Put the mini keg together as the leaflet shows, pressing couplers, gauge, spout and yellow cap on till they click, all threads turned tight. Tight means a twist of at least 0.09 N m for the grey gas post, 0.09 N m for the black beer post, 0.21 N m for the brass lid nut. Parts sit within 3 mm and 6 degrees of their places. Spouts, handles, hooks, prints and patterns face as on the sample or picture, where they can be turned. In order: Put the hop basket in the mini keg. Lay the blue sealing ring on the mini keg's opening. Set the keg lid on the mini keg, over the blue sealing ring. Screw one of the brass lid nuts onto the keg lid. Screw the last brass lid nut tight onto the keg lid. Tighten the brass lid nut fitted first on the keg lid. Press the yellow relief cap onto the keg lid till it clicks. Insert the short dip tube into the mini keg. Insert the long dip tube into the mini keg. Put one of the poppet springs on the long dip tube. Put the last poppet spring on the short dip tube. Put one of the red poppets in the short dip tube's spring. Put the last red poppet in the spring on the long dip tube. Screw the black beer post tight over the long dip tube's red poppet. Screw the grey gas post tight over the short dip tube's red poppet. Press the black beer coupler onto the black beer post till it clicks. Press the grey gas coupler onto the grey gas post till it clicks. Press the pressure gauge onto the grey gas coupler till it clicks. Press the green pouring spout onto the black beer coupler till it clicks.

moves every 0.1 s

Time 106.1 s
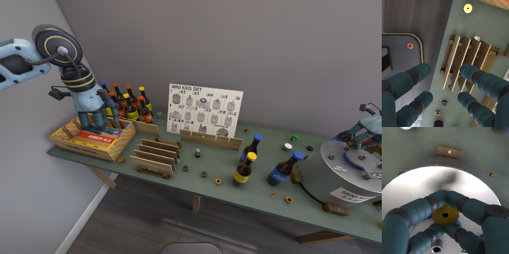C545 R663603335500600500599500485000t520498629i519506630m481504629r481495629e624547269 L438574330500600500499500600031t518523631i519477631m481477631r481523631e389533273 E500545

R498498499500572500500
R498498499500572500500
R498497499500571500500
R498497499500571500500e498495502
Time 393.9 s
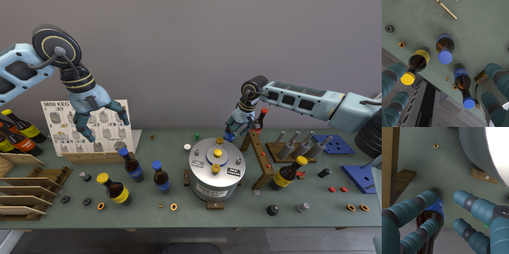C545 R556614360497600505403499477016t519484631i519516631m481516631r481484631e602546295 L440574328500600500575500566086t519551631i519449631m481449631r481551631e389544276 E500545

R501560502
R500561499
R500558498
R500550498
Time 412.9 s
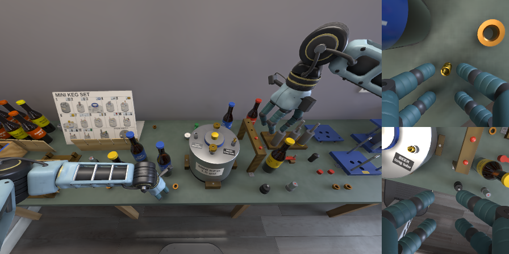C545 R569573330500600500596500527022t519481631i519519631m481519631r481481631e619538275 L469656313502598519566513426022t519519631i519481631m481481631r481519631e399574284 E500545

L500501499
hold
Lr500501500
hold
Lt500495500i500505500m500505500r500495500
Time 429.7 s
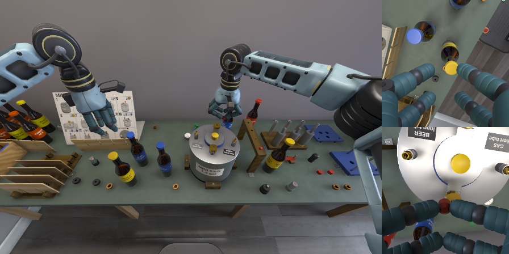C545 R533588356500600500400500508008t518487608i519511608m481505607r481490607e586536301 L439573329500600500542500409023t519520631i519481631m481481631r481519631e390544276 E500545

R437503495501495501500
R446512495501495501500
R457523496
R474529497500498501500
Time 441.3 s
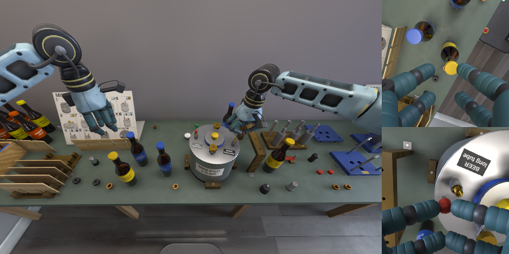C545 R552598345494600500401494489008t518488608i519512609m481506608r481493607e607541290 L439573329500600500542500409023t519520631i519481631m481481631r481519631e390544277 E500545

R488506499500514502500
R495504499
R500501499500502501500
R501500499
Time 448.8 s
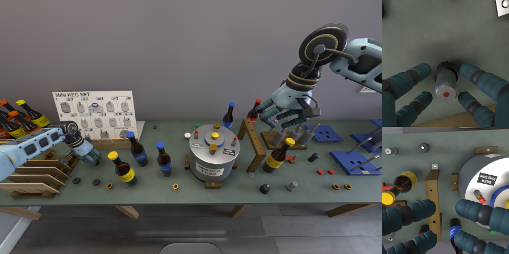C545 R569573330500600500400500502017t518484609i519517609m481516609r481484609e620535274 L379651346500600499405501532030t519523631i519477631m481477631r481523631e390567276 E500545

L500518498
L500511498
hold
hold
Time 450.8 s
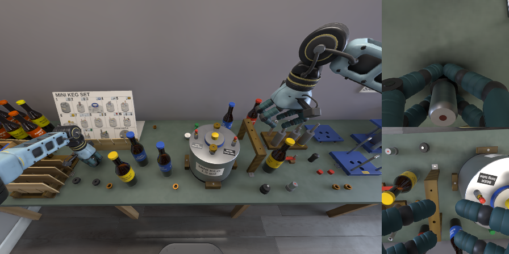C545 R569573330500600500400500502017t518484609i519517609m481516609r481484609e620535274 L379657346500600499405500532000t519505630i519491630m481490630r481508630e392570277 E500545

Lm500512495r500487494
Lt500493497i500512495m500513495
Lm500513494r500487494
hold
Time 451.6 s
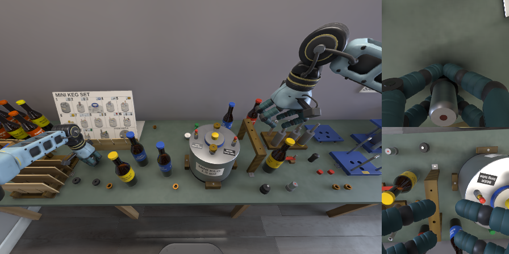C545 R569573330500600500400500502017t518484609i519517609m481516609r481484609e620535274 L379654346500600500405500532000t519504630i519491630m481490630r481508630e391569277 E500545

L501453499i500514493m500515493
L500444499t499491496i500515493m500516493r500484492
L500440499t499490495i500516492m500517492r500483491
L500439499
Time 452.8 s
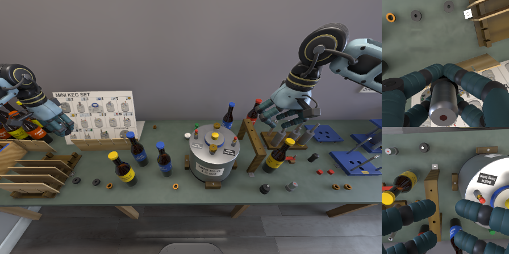C545 R569573330500600500400500502017t518484609i519517609m481516609r481484609e620535274 L379594346500600500405500532000t519504630i519491630m481491630r481508630e385551270 E500545

R501500498 L501456499
L501470499
L501483499
hold
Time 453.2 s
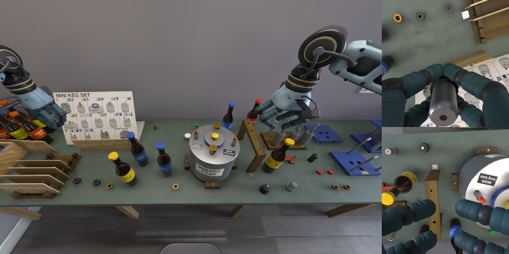C545 R569574330500600500400500502017t518484609i519517609m481516609r481484609e620535274 L379585346500600500405500532000t519504630i519491630m481491630r481508630e386548271 E500545

hold
hold
hold
B500495500
B499487500
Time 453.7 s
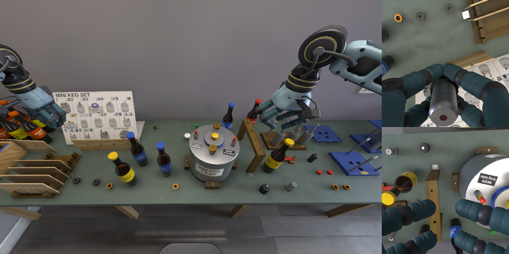C545 R570574330500600500400500502017t518484609i519517609m481516609r481484609e620535274 L380585346500600500405500532000t519504630i519491630m481491630r481508630e386547271 E500545

B498478500
B497470500
B496461500
B496454500
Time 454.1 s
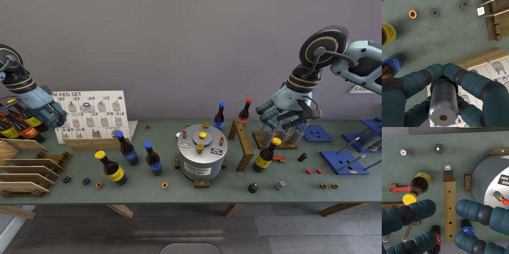C545 R570574329500600500400500502017t518484609i519517609m481516609r481484609e618536274 L380585346500600500405500532000t519504630i519491630m481491630r481508630e384547272 E500545

B495448500
B495442500
B494437500
B494434500
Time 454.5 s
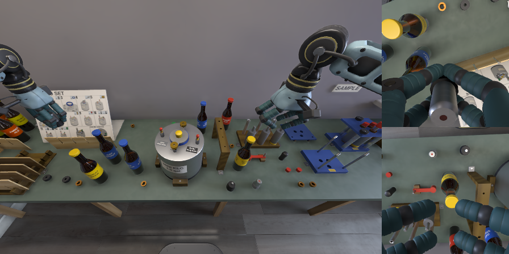C545 R570574329500600500400500502017t518484609i519517609m481516609r481484609e617535274 L380585346500600500405500532000t519504630i519491630m481491630r481508630e383547272 E500545

B494433499
B494432499
B494432500
B494433500
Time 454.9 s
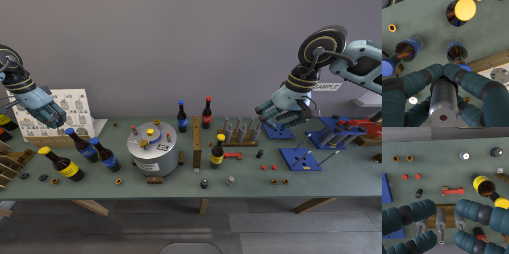C545 R569574330500600500400500502017t518484609i519517609m481516609r481484609e620535274 L379585346500600500405500532000t519504630i519491630m481491630r481508630e386547271 E500545

B494436500
B494440500
B495445500
B495451500
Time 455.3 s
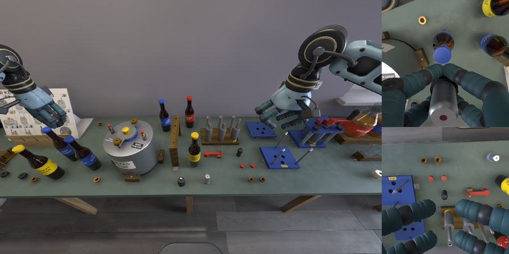C545 R569574330500600500400500502017t518484609i519517609m481516609r481484609e616535274 L379585346500600500405500532000t519504630i519491630m481491630r481508630e382548272 E500545

B496458500
B497465500
B498474500
B498483500
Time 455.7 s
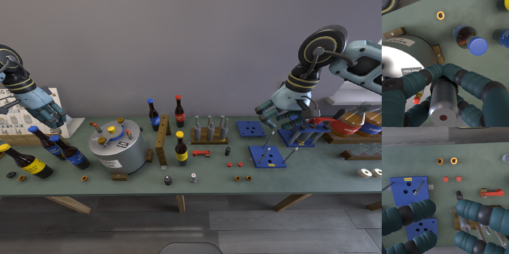C545 R569574330499600500400499502017t518484609i519517609m481516609r481484609e618535274 L379585346500600500405500532000t519504630i519491630m481491630r481508630e384547272 E500545

B499492500
hold
hold
L499500499
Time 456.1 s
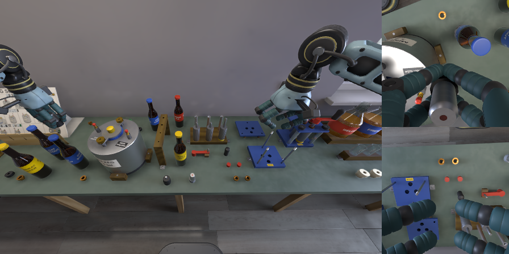C545 R569574330500600500400500502017t518484609i519517609m481516609r481484609e620535274 L379585346500600500405500532000t519504630i519491630m481491630r481508630e386547271 E500545

hold
hold
L512500499500495500500
L522502500500490500500
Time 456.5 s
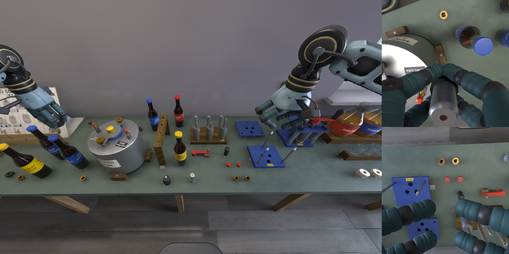C545 R569574330500600500400500502017t518484609i519517609m481516609r481484609e620535274 L381585346500600500404500530000t519504630i519491630m481491630r481508630e386548271 E500545

L537504502500484500500
L548505503500479500500
L557505504500475499500
L561506504500472499500
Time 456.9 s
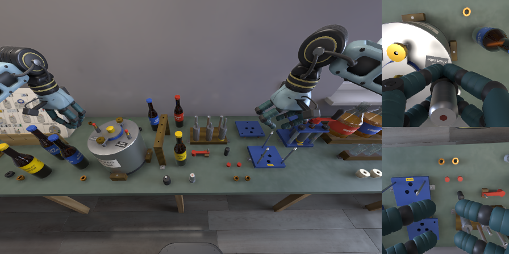C545 R569574330500600500400500502017t518484609i519517609m481516609r481484609e620535274 L397587347500600500400500505000t519504630i519491630m481491630r481508630e387549273 E500545

L562506504501472499500
L562506503501471499500
L562507503500472499500
L562507503500472499500
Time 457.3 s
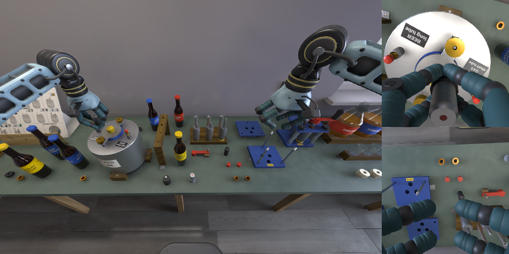C545 R569574330500600500400500502017t518484609i519517609m481516609r481484609e620535274 L415589349500600500403500476000t519504630i519491630m481491630r481508630e390549278 E500545

L560507504500473499500e518499522
L555507503501475499500
L541510502500481499500
L526512501500488499500
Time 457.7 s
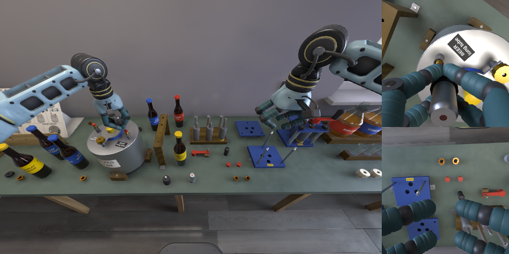C545 R569574329500600500400500502017t518484609i519517609m481516609r481484609e619535274 L435593350500600500415500447000t519504630i519491630m481491630r481508630e395549284 E500545

L513510500500494499500
hold
hold
L500500498
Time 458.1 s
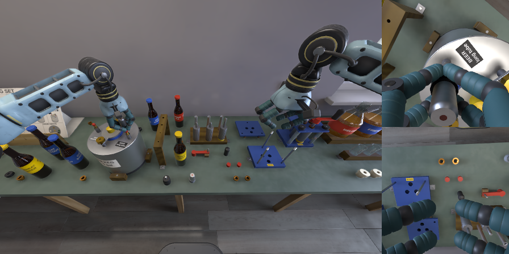C545 R569574329500600500400500502017t518484609i519517609m481516609r481484609e620535274 L437595351501600500417501444000t519504630i519491630m481491630r481508630e396550286 E500545

hold
hold
L498501499501499500500
L496503499
hold
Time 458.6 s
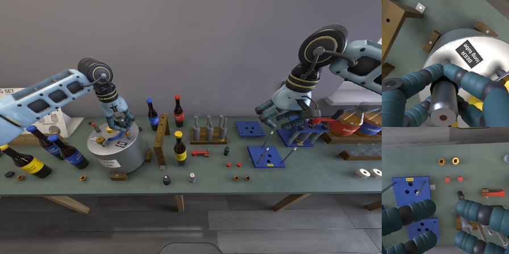C545 R569574329500600500400500502017t518484609i519517609m481516609r481484609e619535274 L437596351501600501417501444000t519504630i519491630m481491630r481508630e396551285 E500545

hold
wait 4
L499499499
hold
hold
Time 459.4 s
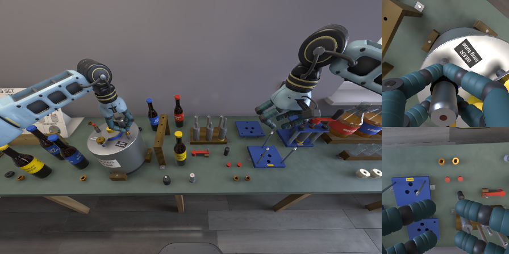C545 R569574329500600500400500502017t518484609i519517609m481516609r481484609e620535274 L436596351501600501418501443000t519504630i519491630m481491630r481508630e396551285 E500545

hold
L501504498
L501508498
L501512498
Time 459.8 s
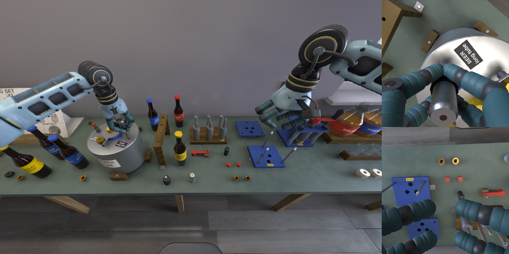C545 R569574329500600500400500502017t518484609i519517609m481516609r481484609e620535274 L436598350501600501418501443000t519504630i519491630m481491630r481508630e395551285 E500545

L501513499
L500516499
L500518499
L500518499
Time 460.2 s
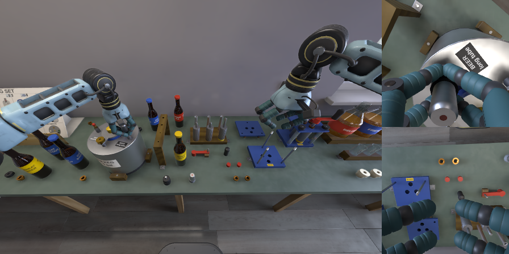C545 R569574329500600500400500502017t518484609i519517609m481516609r481484609e620535274 L436603351501600501418501443000t519504630i519491630m481491630r481508630e395553285 E500545

L500516499
L500514498
L500511499
hold
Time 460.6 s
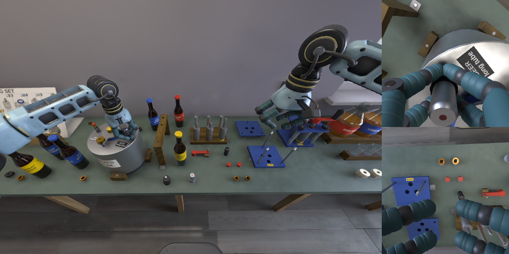C545 R569574329500600500400500502017t518484609i519517609m481516609r481484609e620535274 L436608350501600501418501443000t519504630i519491630m481491630r481507630e395555285 E500545

L500503499
hold
hold
L499501499500523500500
L499501499500546500500
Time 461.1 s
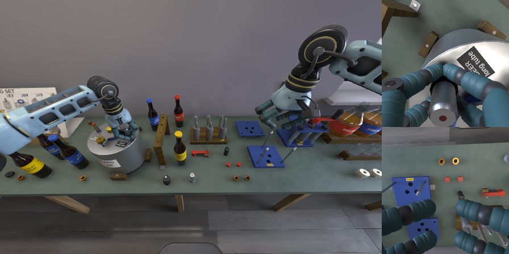C545 R569574330500600500400500502017t518484609i519517609m481516609r481484609e619535274 L436608351501600502414501448000t519504629i519491630m481491630r481507630e395555285 E500545

L499500499500563501500
L500499499500568501500
L500499499499570501500e503498503
L500498499499570501500
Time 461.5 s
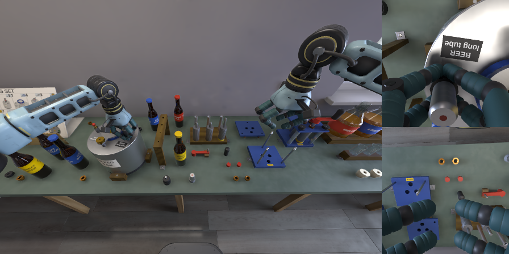C545 R569574330500600500400500502017t518484609i519517609m481516609r481484609e619535274 L436608351501600501401501511000t519504629i519491630m481491630r481507630e395555285 E500545

L501497499500570501500
L501497499501570501500
L501497499501570501500
L501497499500570500500
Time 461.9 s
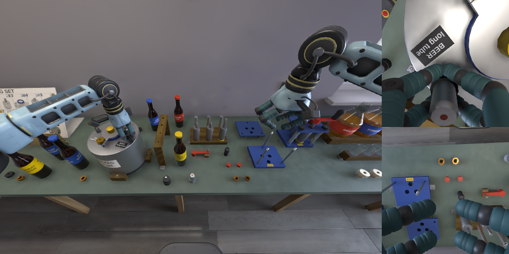C545 R569574329500600500400500502017t518484609i519517609m481516609r481484609e620535273 L437608351500600500450500586000t519504629i519491630m481491630r481508630e396555285 E500545

L501497498500570500500
L501497498500570500500e501496502
L501497498501570500500
L501497498501570500500
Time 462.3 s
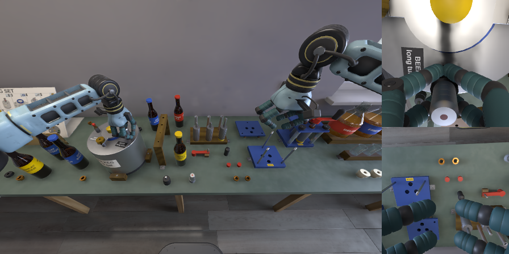C545 R569574329500600500400500502017t518484609i519517609m481516609r481484609e620535273 L437608351500600500519500598000t519504630i519491630m481491630r481508630e396554285 E500545

L501497498500570500500
L501497498500570500500
L500497498500569500500
L500497497501569500500
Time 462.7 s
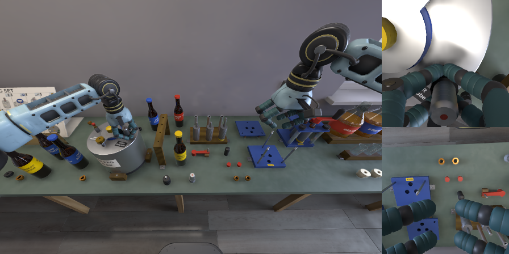C545 R569573329500600500400500502017t518484609i519517609m481516609r481484609e620535273 L437607350500600500590500544000t519504630i519491630m481492630r481508630e396554285 E500545

L500497497501570500500
L500497497500570500500e501498501
L500497497500570500500
L500497498500570500500
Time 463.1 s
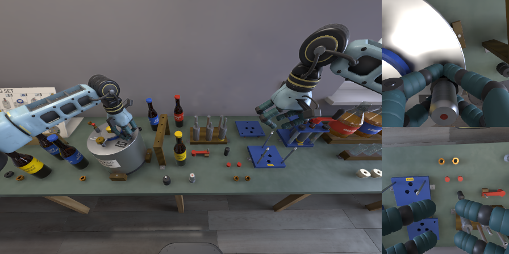C545 R569574329500600500400500502017t518484609i519517609m481516609r481484609e620535273 L437608350500600500593500464000t519504630i519491630m481492630r481508630e396554285 E500545

L500497498500570500500
L499497498500570500500
L499497498500570500500
L499497498500570500500e501496502
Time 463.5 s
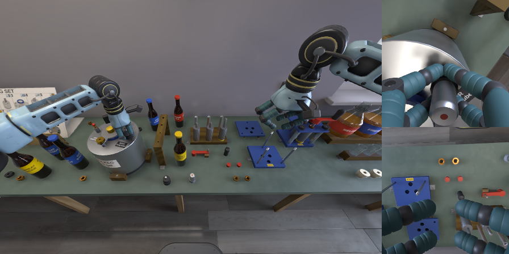C545 R569574329500600500400500502017t518484609i519517609m481516609r481484609e620535273 L437608350500600500537500407000t519504630i519491630m481492630r481508630e396555285 E500545

L499497498500569500500
L499497498500565500500
L499497498500545500500t499497498i500509496m500509496r500490495
L500497499500521500500t499509500i500496499m500496499r500504499
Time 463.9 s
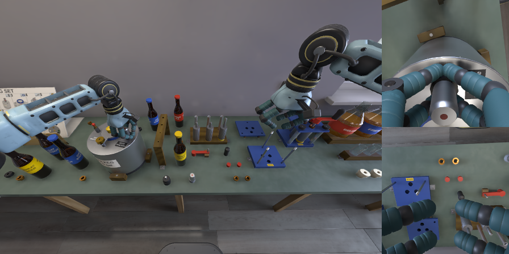C545 R569574329500600500400500502017t518484609i519517609m481516609r481484609e620535273 L437608350500600500464500407000t519504630i519491630m481491630r481508630e396554285 E500545

L500497499500498500500t499517501i500488501m500487501r500514501
L500497499500482500500t499518501i500486501m500487501r500515501
L500492499500462500500t500513501i500488501m500487501r500512501
L500486499500445500500t500504501i500495501m500495501r500505501
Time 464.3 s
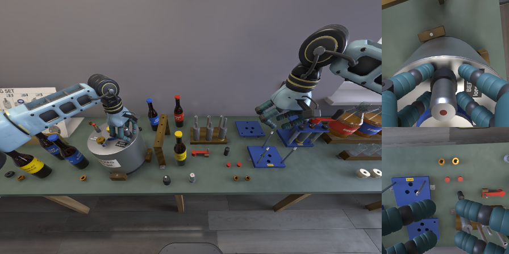C545 R569574329500600500400500502017t518484609i519517609m481516609r481484609e620535274 L437607350500600500471500404025t518521631i519480631m481480631r481520631e396554285 E500545

L500480500500433500500r500501500
L500479499501428500500m500501500
L500484499500427500500
L500491499500426500500e501494500
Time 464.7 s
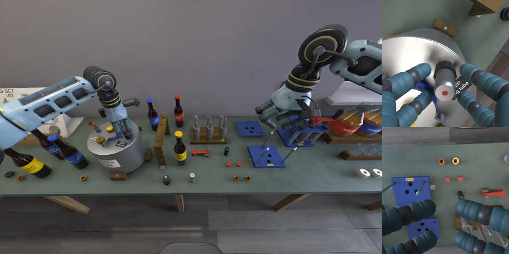C545 R569574329500600500400500502017t518484609i519517609m481516609r481484609e619535274 L437600351500600500556500417030t518523631i519477631m481477631r481523631e396552285 E500545

L500497499500426500500
L500499499500426500500
L500499499500426500500
L500499499500426500500
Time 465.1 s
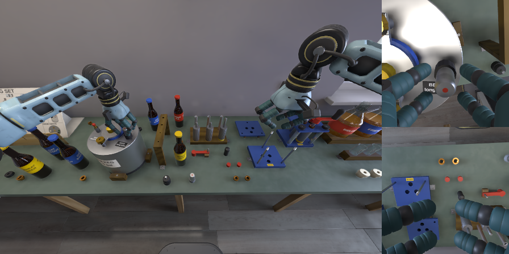C545 R569574330500600500400500502017t518484609i519517609m481516609r481484609e619535274 L437600351500600500599500489030t518523631i519477631m481477631r481522631e396551286 E500545

L500499498500427500500
L500500498500427501500
L500500499500426501500
L500499499500426500500
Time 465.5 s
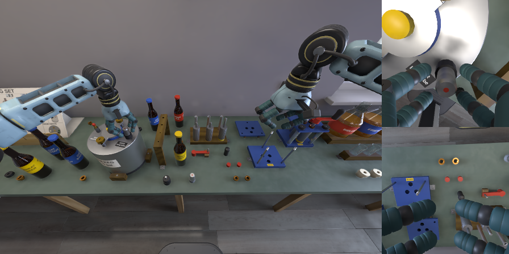C545 R569574329500600500400500502017t518484609i519517609m481516609r481484609e620535274 L437600351500600500573500569030t518523631i519477631m481477631r481522631e396551286 E500545

L500499499500426500500e502497502
L500499499500426500500
L500499499500426500500
L500500499500427500500
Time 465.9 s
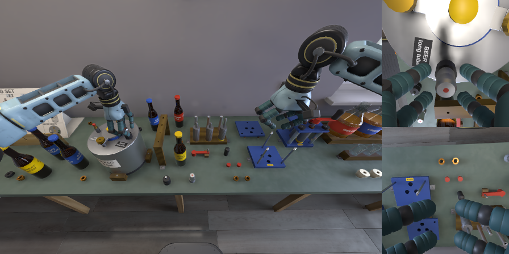C545 R569574329500600500400500502017t518484609i519517609m481516609r481484609e620535274 L437600351500600500494500600030t518523631i519477631m481477631r481522631e396551286 E500545

L500500499500427500500
L500500499500426500500
L501499502500426500500
L501499505500426500500e506498506
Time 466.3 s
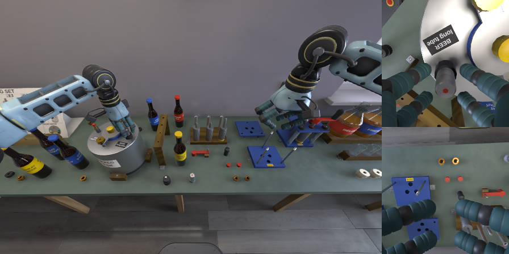C545 R569574329500600500400500502017t518484609i519517609m481516609r481484609e620535274 L437600351500600500427500568030t518523631i519477631m481477631r481522631e396552286 E500545

L499499508500426500500e507497507
L496499508500426500500e506497506
L493499506500427500500
L490499503500430500500
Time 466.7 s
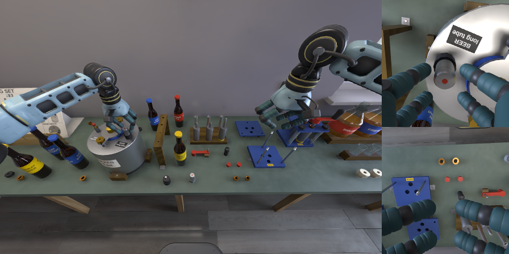C545 R569574329500600500400500502017t518484609i519517609m481516609r481484609e619535274 L436600354500600500403500477030t518523631i519477631m481477631r481522631e398550287 E500545

L492500501500449500500
L495500499501470500500
hold
hold
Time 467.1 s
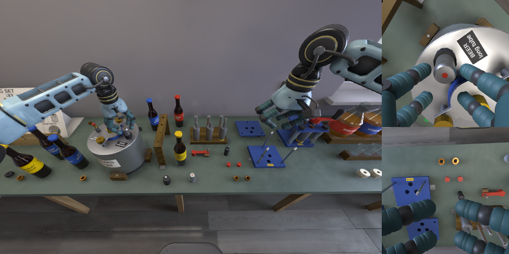C545 R569574329500600500400500502017t518484609i519517609m481516609r481484609e620535274 L434600354500600500423500436030t518523631i519477631m481477631r481522631e397551287 E500545

L500499499500499500500
hold
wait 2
L500500499
L501501499t500493500i500507500m500506500r500494500
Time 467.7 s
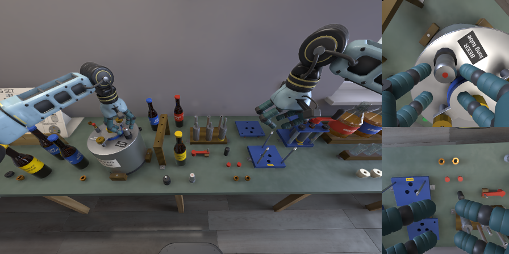C545 R569574329500600500400500502017t518484609i519517609m481516609r481484609e619535274 L434600354500600500424500435030t518523631i519477631m481477631r481522631e397551287 E500545

Lt500498499i500504499m500503499r500497499
Lt500494498i500509497m500508498r500491498
Lt500495500i500506500m500505500r500495500
Lt500501501i500499501m500503501
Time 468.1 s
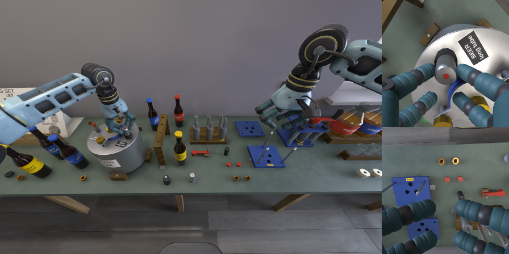C545 R569574329500600500400500502017t518484609i519517609m481516609r481484609e620535274 L434600354500600500424500435020t518518631i519483631m481484630r481515630e397551287 E500545

Lm500503501r500498501
Lt500498499i500502499m500499500r500501500
Lt500493498i500509497m500506498r500494498
Lt500489496i500515494m500511495r500488495
Lt500488496i500518493m500514494r500486494
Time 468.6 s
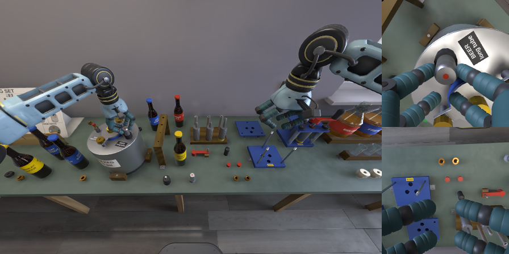C545 R569574329500600500400500502017t518484609i519517609m481516609r481484609e620535274 L434600354500600500424500436019t518518631i519483631m481490629r481510629e397551287 E500545

hold
L500499499500503500500
L501499499500509500500
L504499501500528500500
